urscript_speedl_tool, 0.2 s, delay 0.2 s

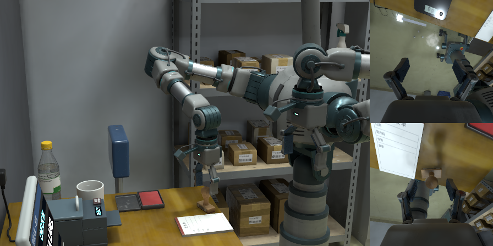R 67 617 1408, 0 100 0, -54 0 84, 68. L 256 384 1014, 0 100 0, -45 0 89, 96. Base. Camera 694, 0 28 96, 100 0 0

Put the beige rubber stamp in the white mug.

speedl(in_tool([0.000, 0.002, 0.004, 0.00, 0.00, 0.00]), a=5) # right
rq_move(101) # right
speedl(in_tool([0.000, 0.000, 0.000, 0.00, 0.00, 0.00]), a=5) # left
rq_move(0) # left
set_base([0.000, 0.000, 0.00])
